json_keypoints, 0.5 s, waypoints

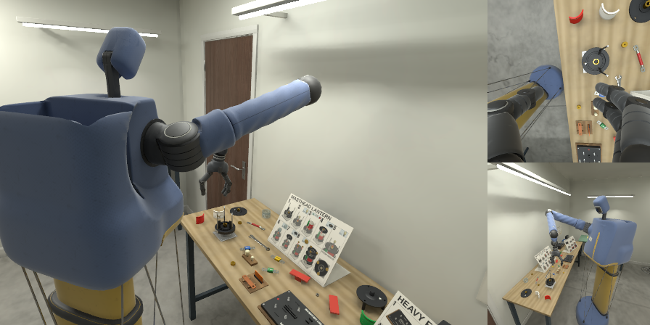R 536 -137 1165, -6 12 -99, 65 -75 -13, 92, tips 0 -57 177, 15 57 178, -15 57 178. Base. Camera -682 -696 1780, 90 30 -32, 32 -95 3
{"arm": {"points": [543.4, -151.5, 1283.5, 499.4, -95.6, 1171.8, 572.6, -178.9, 1157.3], "thumb": [0.0, -57.0, 176.6], "index": [15.2, 57.3, 178.4], "middle": [-15.2, 57.3, 178.3]}, "base": [0.0, 0.0, 0.000]}

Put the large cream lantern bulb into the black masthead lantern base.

{"arm": {"points": [523.3, -226.4, 1204.6, 497.9, -196.1, 1084.5, 550.1, -255.7, 1084.6], "thumb": [0.0, -43.3, 176.6], "index": [15.2, 35.2, 178.4], "middle": [-15.2, 35.2, 178.4]}, "base": [0.1, 0.3, 0.000]}
